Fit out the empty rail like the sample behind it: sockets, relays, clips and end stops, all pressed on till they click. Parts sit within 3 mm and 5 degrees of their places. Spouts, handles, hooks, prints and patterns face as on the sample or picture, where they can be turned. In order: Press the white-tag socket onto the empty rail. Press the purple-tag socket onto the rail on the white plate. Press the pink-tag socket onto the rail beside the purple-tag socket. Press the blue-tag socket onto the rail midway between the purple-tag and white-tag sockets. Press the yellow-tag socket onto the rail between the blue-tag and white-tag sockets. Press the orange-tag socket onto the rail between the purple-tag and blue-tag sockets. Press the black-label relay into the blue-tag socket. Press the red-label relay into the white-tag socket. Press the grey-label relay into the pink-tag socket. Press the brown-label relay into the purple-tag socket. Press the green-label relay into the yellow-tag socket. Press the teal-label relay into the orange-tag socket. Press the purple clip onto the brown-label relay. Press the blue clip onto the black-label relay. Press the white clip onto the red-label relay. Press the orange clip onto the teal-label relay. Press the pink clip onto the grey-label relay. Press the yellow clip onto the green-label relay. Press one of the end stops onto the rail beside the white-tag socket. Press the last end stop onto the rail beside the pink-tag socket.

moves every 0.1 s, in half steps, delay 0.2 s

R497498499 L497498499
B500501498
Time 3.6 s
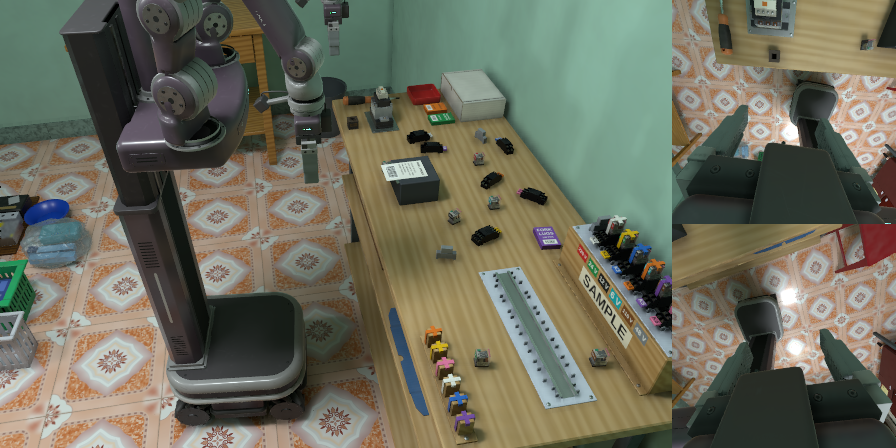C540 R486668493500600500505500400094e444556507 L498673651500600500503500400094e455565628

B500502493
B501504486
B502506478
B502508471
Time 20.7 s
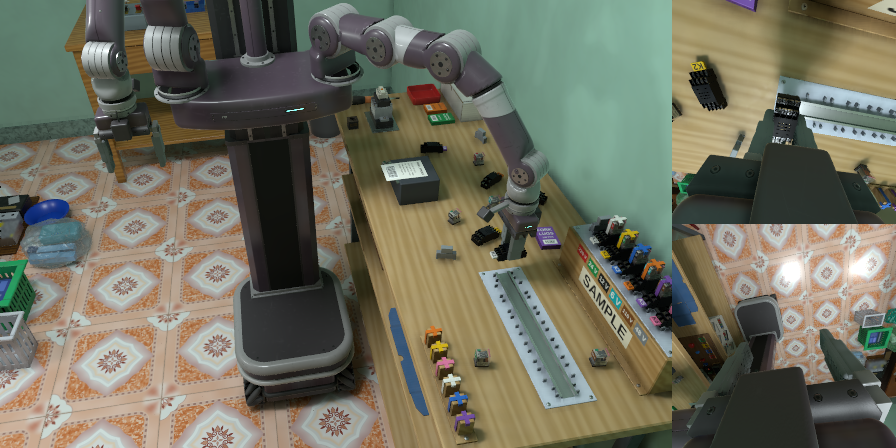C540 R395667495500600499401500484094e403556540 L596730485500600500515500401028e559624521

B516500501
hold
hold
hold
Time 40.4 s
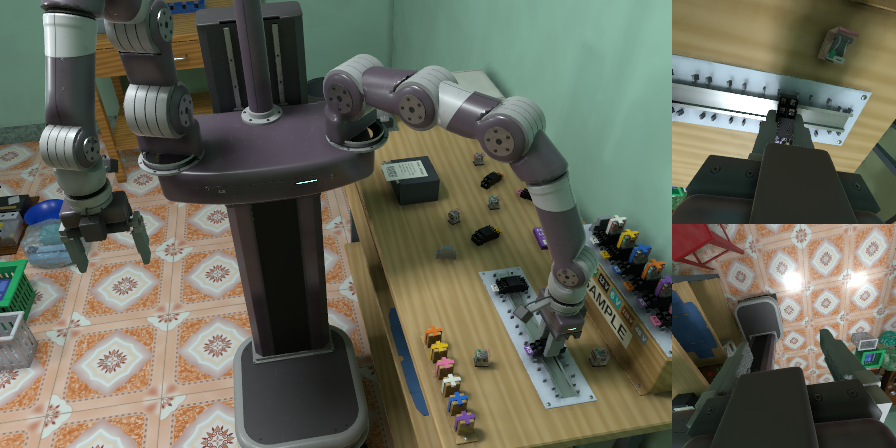C540 R403668426500600500401500484094e412557469 L602741428500600500514500401022e571625454

L501504502
L499502503
L499502503
hold
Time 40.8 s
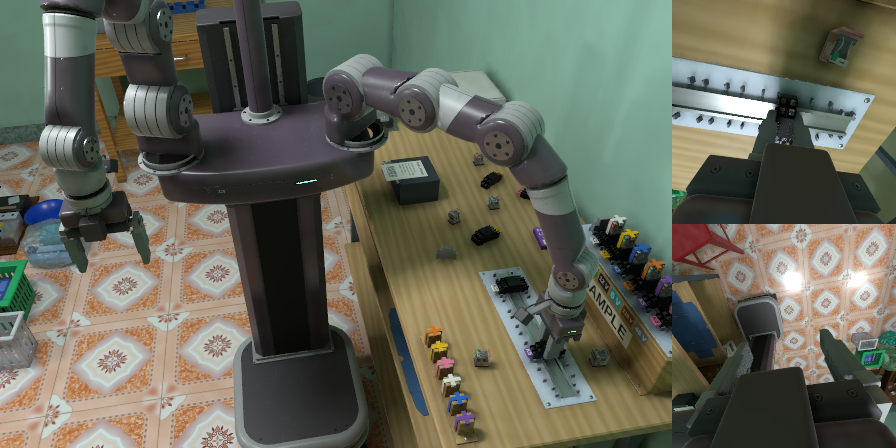C540 R403668426500600500401500484094e412557469 L602743429500600500514500401022e571627454

hold
L498504501
L498508501
L498514501
L498520501
L499522503
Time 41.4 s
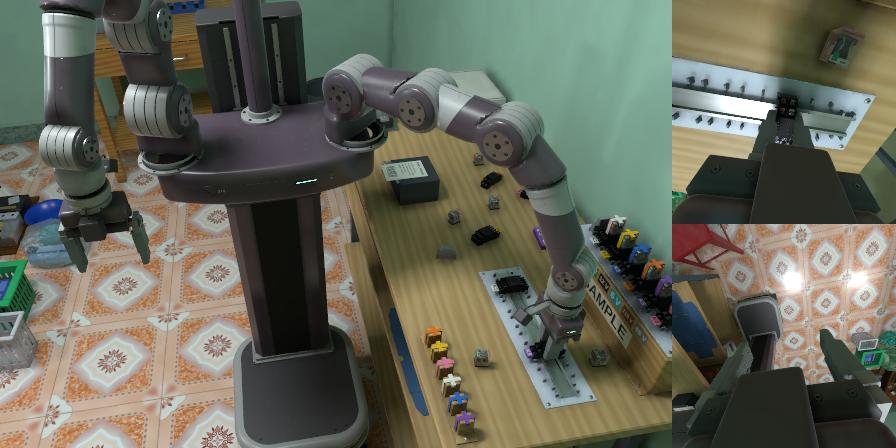C540 R403668426500600500401500484094e412557469 L602743429500600500514500401022e571628454

L499526503
hold
R505498497
L499516503
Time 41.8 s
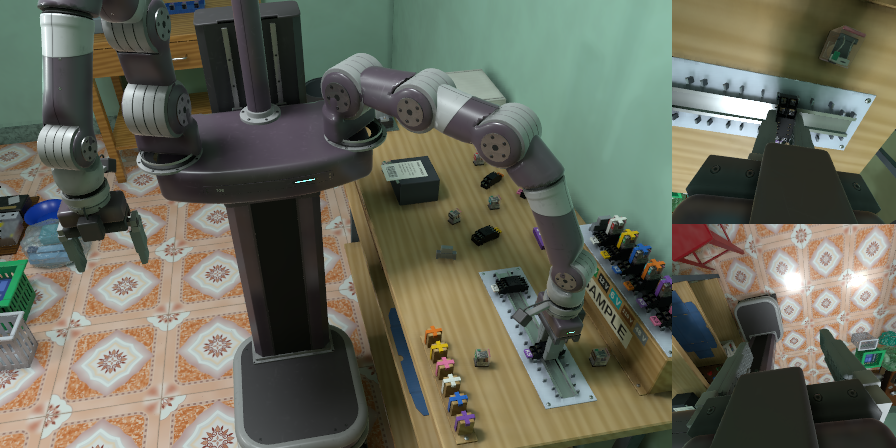C540 R402668426500600499401500484094e412557469 L602743429501600500514500401022e571629454

L499506503
L499500503
L499496503
L499494503
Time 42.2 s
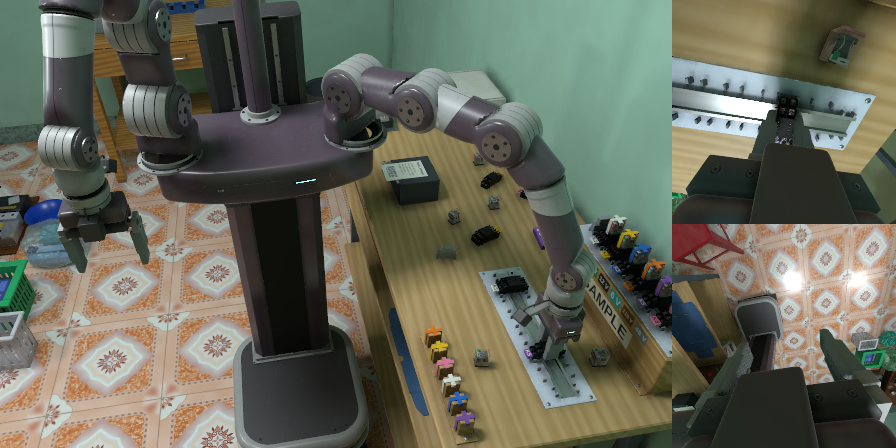C540 R403668426500600500401500484094e412557469 L602743429500600500514500401022e571628454

hold
hold
L499496503500500500510
L498496501500500500506
hold
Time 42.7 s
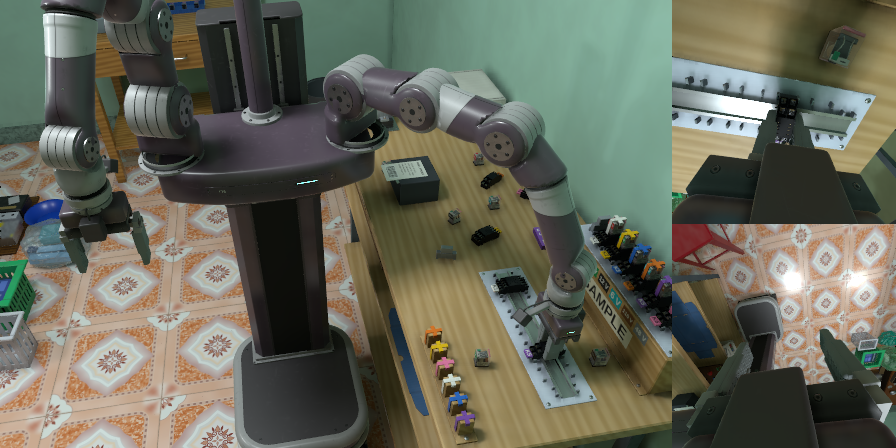C540 R403667426500600500401500484094e412557469 L602743429500600500514500401022e571627454

L498498501
hold
hold
hold
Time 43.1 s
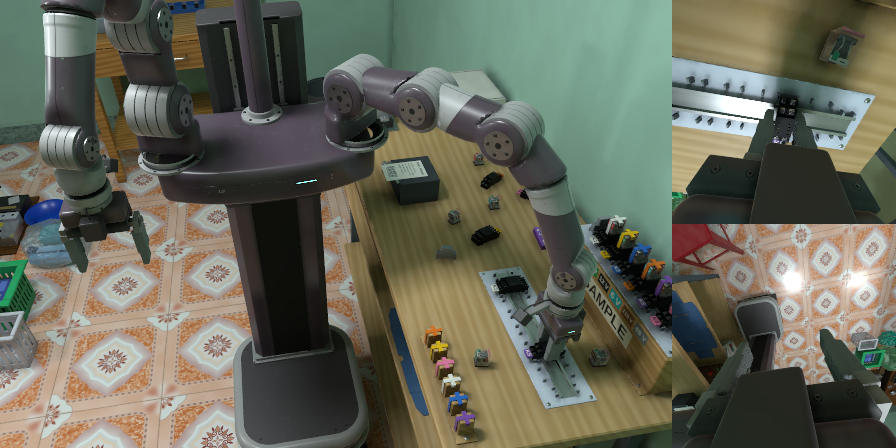C540 R403667426500600500401500484094e412557469 L602743429500600500514500401028e571627454

hold
L499482503
L499466503
L499452503
L498448510500502500500
